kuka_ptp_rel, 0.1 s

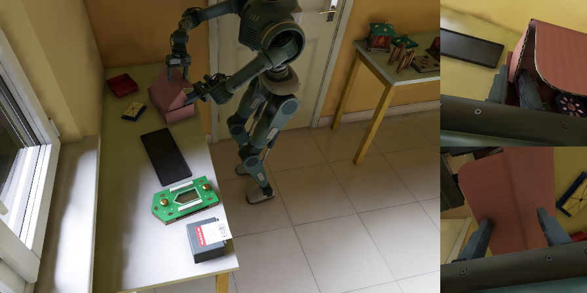R joints 68 21 -73 100 62 -96 -33, 463 -33 177, 18 5 -98, 95 27 18, 68. L joints 61 9 -120 100 -11 -114 124, 444 53 101, 94 26 -21, 27 -96 1, 18. Torso joints 442. Base. Camera 586 1310 1100, -17 -67 -73, -97 25 0

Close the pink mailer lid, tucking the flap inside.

R: GRIP(68.2)
